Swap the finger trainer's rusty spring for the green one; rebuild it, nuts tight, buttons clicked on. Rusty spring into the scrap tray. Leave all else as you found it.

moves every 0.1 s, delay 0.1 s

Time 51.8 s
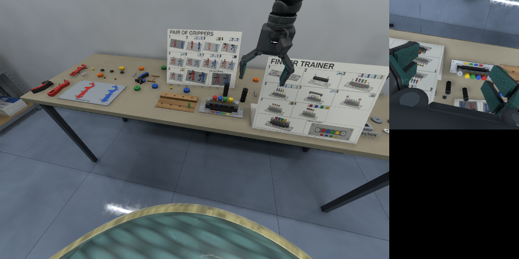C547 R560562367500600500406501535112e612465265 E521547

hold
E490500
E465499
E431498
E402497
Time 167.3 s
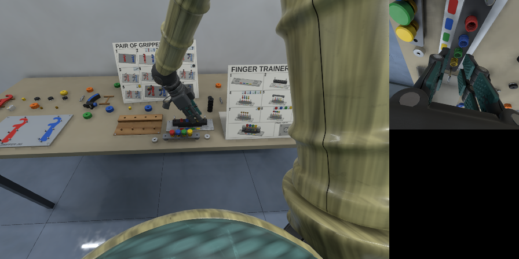C546 R507610380548588503495500600027e529466320 E483546

R496480494499500504500
R491482487499500509520
R484490478499500516500
R478498469499500522500e548491495
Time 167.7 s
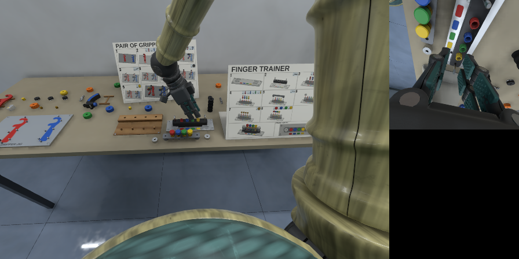C546 R503603375535594502495500600041e541461315 E483546

R475503466499500523500e552495499
R476503469498500522500
R483502477498500517500
R490500486499501511500
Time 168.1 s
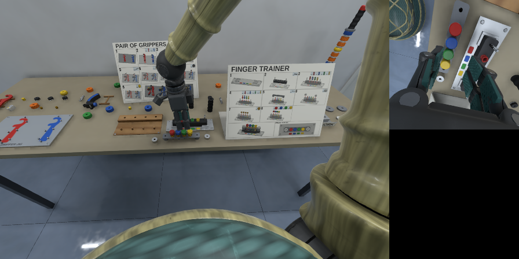C546 R493604362505600501495500600047e559459314 E483546

R494500493499501506500
hold
hold
hold
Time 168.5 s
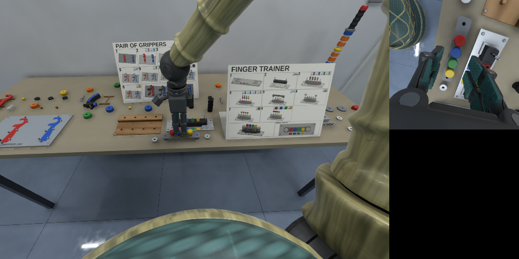C546 R492604360500600500496500600047e562460315 E483546

R500509499500499500494
R500518500
R500527501e484508514
R500531500e481510517
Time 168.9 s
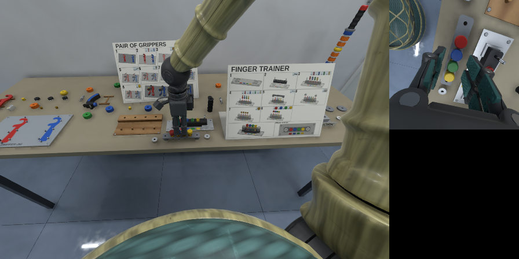C546 R492611360500600500495500600041e558462319 E483546

R500527499e482509514
R500519500e486506509
R500509500e493503504
Re498501501
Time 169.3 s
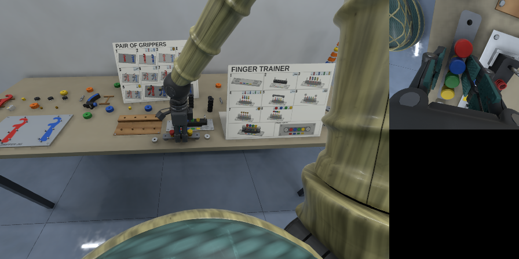C546 R492620360500600500495500600041e552465323 E483546

hold
hold
R499500500500500500483
hold
hold
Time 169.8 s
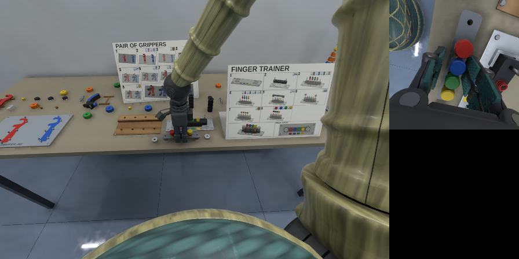C546 R492620360500600500495500600036e552465323 E483546

hold
hold
R500500500500500500496
R500496500
R500490500
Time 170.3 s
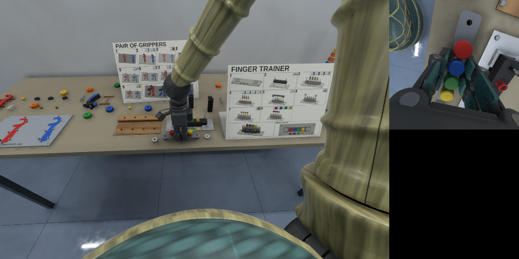C546 R492620360500600500495500600027e553464323 E483546

R500480499e514493490
R500468499e522490484
R502462504e527491483
R505463512e528494488
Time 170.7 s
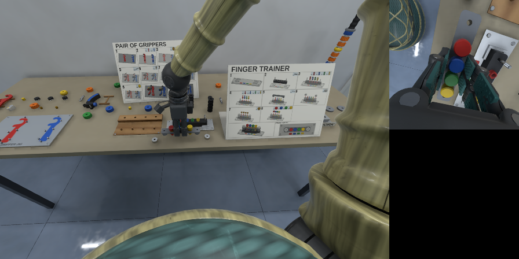C546 R492605362500600500495500600027e561461317 E483546

R510472523e525500498
R515485534e520506508
R516495536e515510513
R514500532e511509513
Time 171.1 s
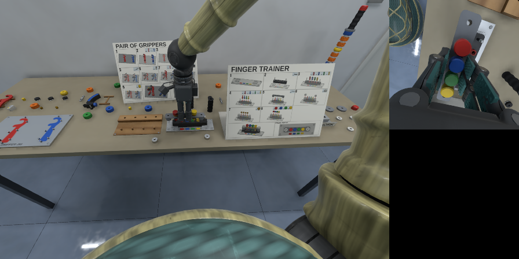C546 R499599375500600499495501600027e571463319 E483546

R509503522e504507510
R505508511e498504508
R502508503e496502504
R500503500e498501501
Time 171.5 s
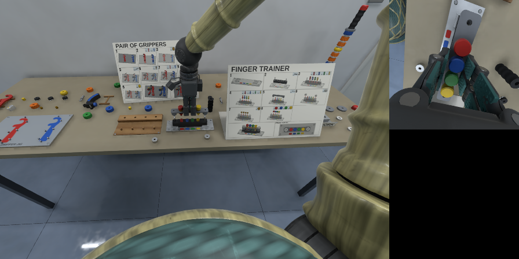C546 R501602380500600500495500600027e572465323 E483546

hold
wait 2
R499500500
R500501500
R500503500
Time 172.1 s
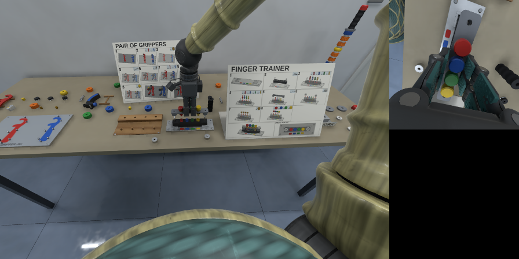C546 R501602380500600500495500600027e571465323 E483546

R500504499
R500505499
R500505500
R500505500
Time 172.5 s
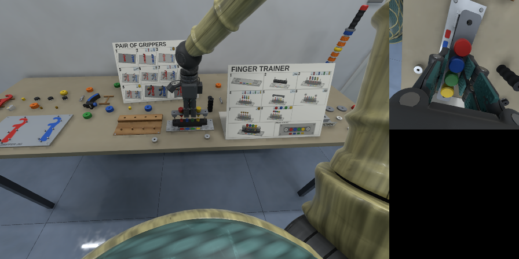C546 R501605380500600500495500600027e570466324 E483546

R500505500
R500505499
R500505500e499502503
R500505500e499502504
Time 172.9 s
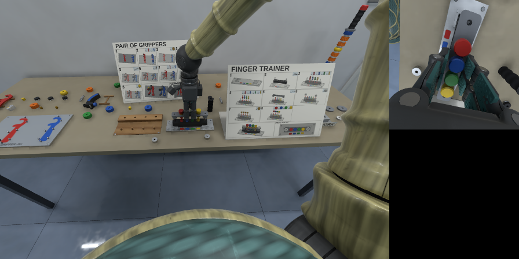C546 R501607380500600500495500600027e569467325 E483546

R500505500e498501503
R500505500e497501502
R500505499e497502502
R500505499e498502503
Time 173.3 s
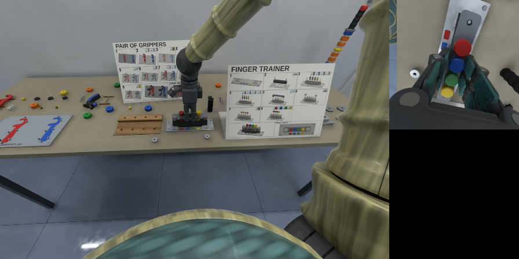C546 R501609380500600500495500600027e568468326 E483546

R500505500e498502503
R499504500e497501502
R499502500e498501501
R500500500
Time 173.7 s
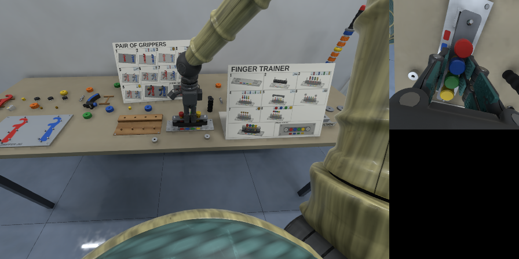C546 R501612380500600500495500600027e567468327 E483546

hold
hold
R500500500500500500513
hold
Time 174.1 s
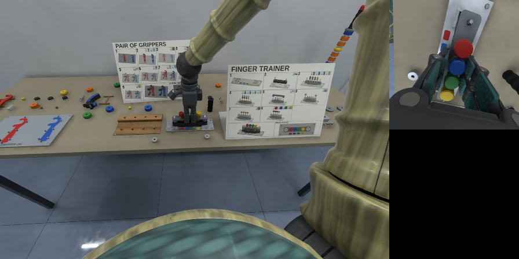C546 R501612380500600500495500600027e567468327 E483546

hold
hold
hold
hold
R499493500
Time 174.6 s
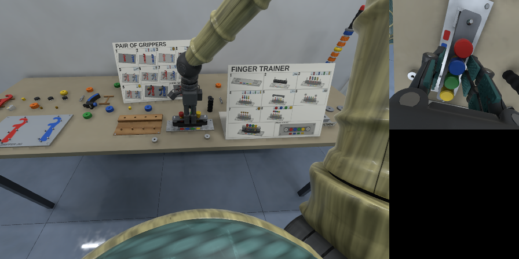C546 R501612380500600500495500600040e568468327 E483546

R499484499
R500473499e513492486
R503467497e518491483
R510474491e520490481
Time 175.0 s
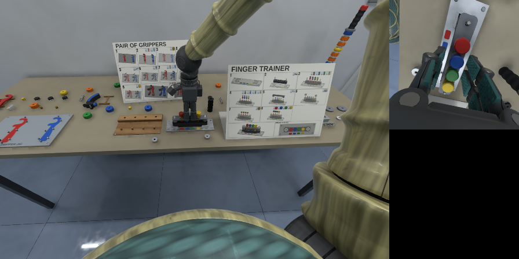C546 R501603380500600500495500600040e573465322 E483546

R519486484500500500503e521491481
R529496477500500500503e525492479
R535501473e528493477
R537506471e527495477
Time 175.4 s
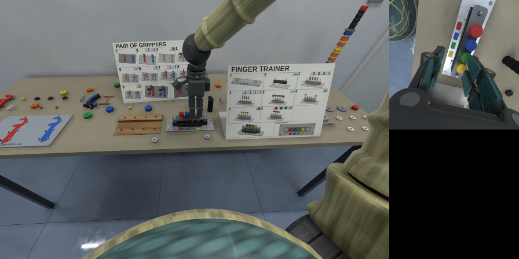C546 R511598372499600500495500600043e584461312 E483546

R534512473e522497481
R525523480e507500496
R515531488e493503510
R506528495e488504514
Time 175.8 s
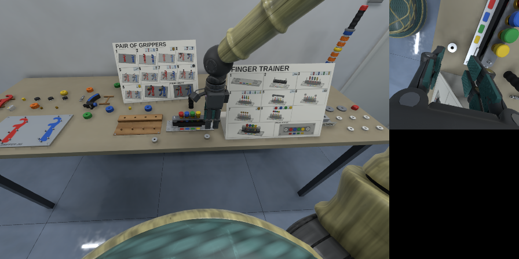C546 R524605362499600500495500600043e588461310 E483546

R501519499e488504512
R500509499e493502506
Re497500502
hold
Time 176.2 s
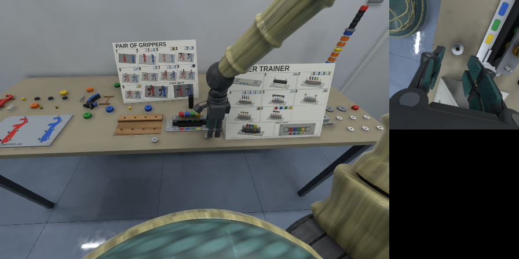C546 R525613361500600500495500600043e585462312 E483546

hold
R500505501500500499491
R500510501e493503507
R499514501e493505510
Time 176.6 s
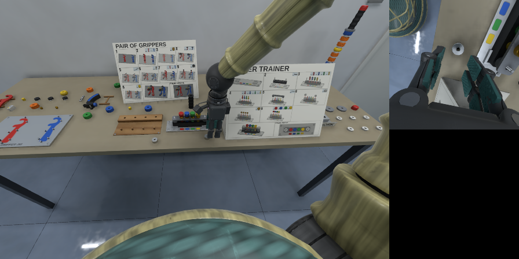C546 R525615361500600500495500600034e583462314 E483546

R500516500e490504511
R500515500e489503510
R499511500e492502508
R499505499
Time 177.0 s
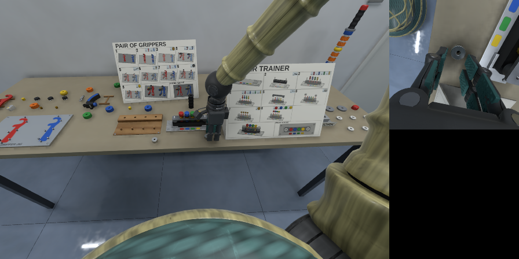C546 R525620361500600500495500600034e579464319 E483546

R500501499
hold
hold
R500500500500500500487
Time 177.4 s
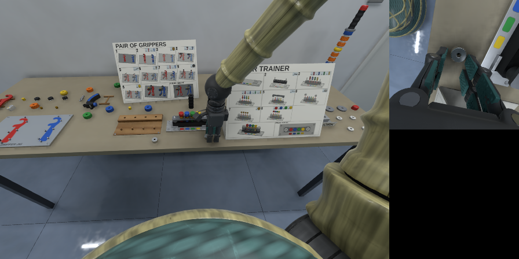C546 R525621361500600500495500600034e579464319 E483546

hold
hold
hold
R499498500
